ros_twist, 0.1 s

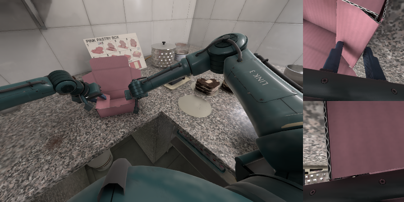R 586 -54 27, 70 0 -72, -1 100 0, 6. L 571 136 60, 50 -24 -83, 0 96 -28, 38. Base. Head -15 42. Camera 108 -22 411, 72 -19 -67, -26 -97 0

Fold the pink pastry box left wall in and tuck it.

right_twist: {linear: {x: 0.000, y: 0.000, z: 0.000}, angular: {x: 0.00, y: 0.00, z: 0.00}}
right_gripper: {position: 0.007}
left_twist: {linear: {x: 0.000, y: 0.000, z: 0.000}, angular: {x: 0.00, y: 0.00, z: 0.00}}
left_gripper: {position: 0.037}
cmd_vel: {linear: {x: 0.000, y: 0.000}, angular: {z: 0.00}}
head: {pan: 0.00, tilt: 0.00}
